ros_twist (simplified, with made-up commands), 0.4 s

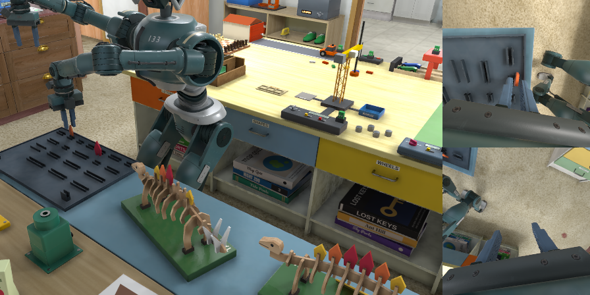R 367 -480 280, 0 1 -100, 71 -71 -1, 61. L 386 -129 59, 1 -1 -100, -100 4 -1, 15. Base. Camera 906 1267 745, -59 -64 -49, -75 67 3

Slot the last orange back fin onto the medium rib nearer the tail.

right_twist: {linear: {x: 0.000, y: 0.000, z: 0.000}, angular: {x: 0.00, y: 0.00, z: 0.00}}
right_gripper: {position: 0.061}
left_twist: {linear: {x: 0.000, y: 0.001, z: -0.032}, angular: {x: 0.00, y: 0.00, z: 0.00}}
left_gripper: {position: 0.015}
cmd_vel: {linear: {x: 0.000, y: 0.000}, angular: {z: 0.000}}
